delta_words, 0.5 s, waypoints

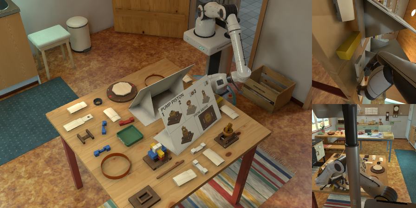R 321 1427 1726, -50 59 63, -80 -4 -60, 32, tips 21 30 176, 22 103 177, 9 63 90, -14 59 80, -31 59 73. Base. Camera 1464, 0 68 74, 100 0 0

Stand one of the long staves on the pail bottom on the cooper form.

R left 34 up 106 away 84 tipnear 20 cw 16 tipleft 7 close 14t503530493i504470492m500501499r500503499l500501499 B500500500
